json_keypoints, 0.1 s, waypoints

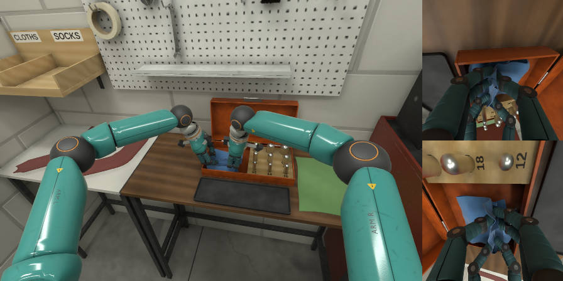R 654 -5 43, 25 15 -96, -97 5 -25, 0, tips 0 -5 143, 12 8 145, -12 9 145. L 659 73 43, 21 -33 -92, 97 -6 24, 0, tips 0 8 146, 12 -6 148, -12 -7 148. Base. Camera 65 -59 596, 78 17 -61, 16 -98 -7
{"right": {"points": [624.3, -22.0, 157.9, 664.1, -5.0, 45.5, 644.7, -4.1, 40.6], "thumb": [0.0, -5.0, 142.8], "index": [11.5, 7.8, 145.4], "middle": [-11.5, 9.4, 144.9]}, "left": {"points": [634.2, 112.6, 153.3, 668.7, 72.1, 45.3, 649.3, 73.2, 40.5], "thumb": [0.0, 8.0, 146.2], "index": [11.5, -5.9, 147.6], "middle": [-11.5, -7.3, 148.4]}, "base": [0.0, 0.0, 0.000]}

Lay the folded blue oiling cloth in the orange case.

{"right": {"points": [621.2, -22.5, 159.6, 662.2, -5.2, 47.7, 642.9, -4.3, 42.5], "thumb": [0.0, 7.7, 135.9], "index": [11.5, -2.8, 140.6], "middle": [-11.5, -0.4, 140.7]}, "left": {"points": [629.7, 112.4, 154.6, 666.8, 71.8, 47.5, 647.5, 73.0, 42.2], "thumb": [0.0, -13.5, 134.7], "index": [11.5, 11.9, 138.7], "middle": [-11.5, 12.1, 139.0]}, "base": [0.1, -0.5, 0.000]}
